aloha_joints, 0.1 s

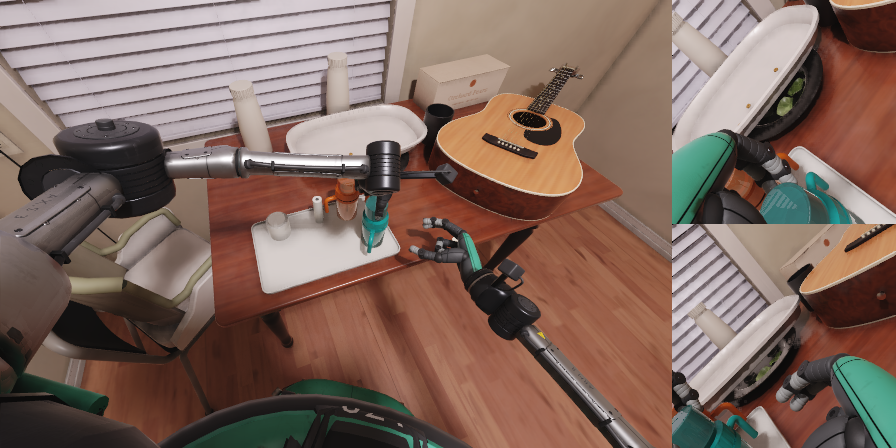R joints 0 38 -29 102 -37 2 149, 482 -95 839, 33 91 -24, 94 -34 0, 66, tips 15 6 124, 23 87 125, 6 88 125, -10 40 66, -22 38 59. L joints 78 25 -93 98 36 -80 89, 520 16 879, 0 -1 -100, -99 -16 0, 42, tips 16 -17 124, 25 -73 125, 6 -74 125, -10 -42 56, -22 -42 51. Torso joints 285. Base. Head 12 48. Camera 112 16 1332, 59 14 -80, 21 -98 -2
[1.363, 0.443, -1.615, 1.712, 0.636, -1.390, 1.558, 0.43, 0.016, -0.017, 0.124, 0.025, -0.073, 0.125, 0.006, -0.074, 0.125, -0.010, -0.042, 0.056, -0.022, -0.042, 0.051, -0.007, 0.656, -0.503, 1.774, -0.652, 0.032, 2.596, 0.69, 0.015, 0.006, 0.124, 0.023, 0.087, 0.125, 0.006, 0.088, 0.125, -0.010, 0.040, 0.066, -0.022, 0.038, 0.059, 0.285, 0.000, 0.000, 0.000, 0.209, 0.837]

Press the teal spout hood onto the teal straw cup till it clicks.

[1.354, 0.441, -1.619, 1.704, 0.626, -1.381, 1.560, 0.28, 0.021, -0.063, 0.106, 0.021, -0.049, 0.118, 0.005, -0.049, 0.116, -0.010, -0.042, 0.056, -0.021, -0.041, 0.051, -0.007, 0.656, -0.503, 1.774, -0.652, 0.032, 2.596, 0.69, 0.015, 0.006, 0.124, 0.024, 0.088, 0.125, 0.006, 0.088, 0.125, -0.010, 0.040, 0.065, -0.021, 0.039, 0.058, 0.285, 0.000, 0.000, 0.000, 0.209, 0.837]
